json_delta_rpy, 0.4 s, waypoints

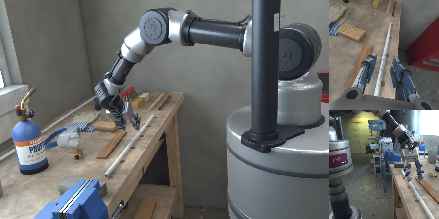R 696 131 88, 51 -50 -70, -70 -72 0, 48. Camera -474 640 549, 82 -48 -31, -52 -85 -8

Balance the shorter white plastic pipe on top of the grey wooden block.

{"arm": {"position": {"x": 14.2, "y": -13.4, "z": -57.5}, "rotation": {"roll": 0.1, "pitch": 0.0, "yaw": -1.6}, "grip": 0.31}}
